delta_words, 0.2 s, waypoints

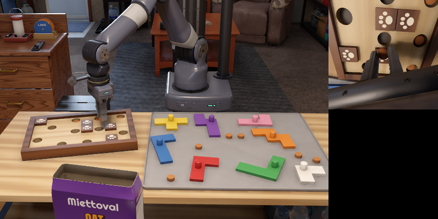R -215 614 1199, 0 100 0, -50 0 87, 20. Base. Camera 1548, 0 44 90, 100 1 0

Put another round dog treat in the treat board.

R left 16 down 5 near 1 tipaway 0 close 2 B500500500
